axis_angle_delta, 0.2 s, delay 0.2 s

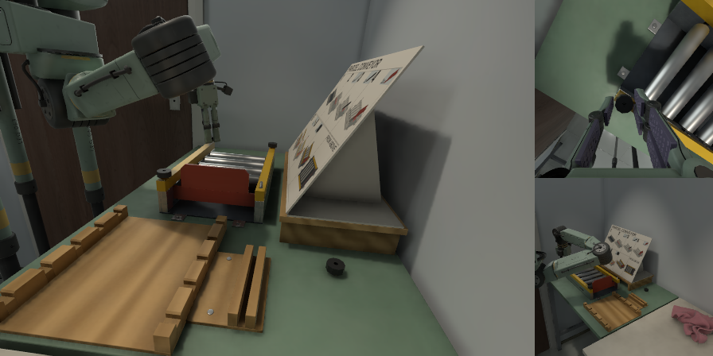R 467 217 91, 10 7 -99, 59 -80 0, 33. Base. Camera 734 -554 268, -10 93 -36, 99 13 7

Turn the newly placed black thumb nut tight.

position: 0.1 0.1 -0.2; rotation: -0.59 0.81 0.01 6.9
base: 0.0 0.0 0.0
